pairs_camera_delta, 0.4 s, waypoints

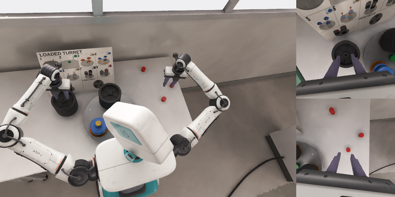R 130 -90 1191, -21 42 89, 98 6 20, 41. L -489 -10 1049, -21 41 89, 97 1 22, 45. Base. Camera 1196, 20 -41 -89

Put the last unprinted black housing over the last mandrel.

L: position x=-7 y=+18 z=+36 | base forward=+0 left=+0 turn_left=+0.0
